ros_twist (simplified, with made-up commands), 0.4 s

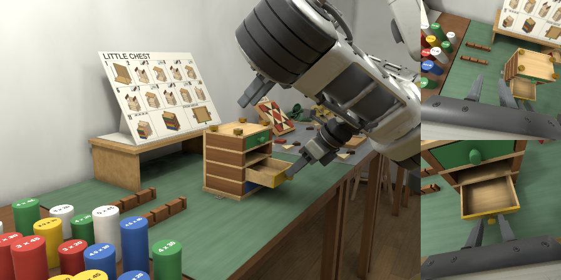R 347 -14 87, 66 1 -75, 3 -100 1, 32. L 369 186 292, 67 1 -74, 1 -100 0, 32. Base. Camera -13 825 383, 59 -77 -23, -80 -60 0

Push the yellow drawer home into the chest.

right_twist: {linear: {x: 0.021, y: 0.001, z: -0.022}, angular: {x: 0.02, y: -0.03, z: -0.06}}
right_gripper: {position: 0.032}
left_twist: {linear: {x: 0.000, y: 0.000, z: 0.000}, angular: {x: 0.00, y: 0.00, z: 0.00}}
left_gripper: {position: 0.032}
cmd_vel: {linear: {x: 0.000, y: 0.000}, angular: {z: 0.000}}
